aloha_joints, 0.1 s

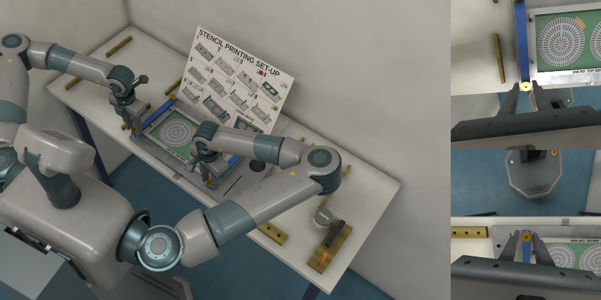R joints 101 40 -107 135 -91 77 113, 428 -162 69, 0 0 -100, 33 94 0, 36. L joints 95 43 -99 124 -91 83 -106, 497 187 69, 0 1 -100, -12 -99 -1, 36. Torso joints 682. Base. Camera -203 -545 1339, 50 26 -83, 46 -89 0
[1.658, 0.754, -1.736, 2.163, -1.586, 1.451, -1.858, 0.28, 1.769, 0.696, -1.873, 2.354, -1.585, 1.344, 1.976, 0.28, 0.682, 0.000, 0.000, 0.000]

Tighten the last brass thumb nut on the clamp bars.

[1.647, 0.753, -1.723, 2.159, -1.584, 1.462, -1.241, 0.28, 1.767, 0.697, -1.872, 2.355, -1.588, 1.347, 1.362, 0.28, 0.682, 0.000, 0.000, 0.000]
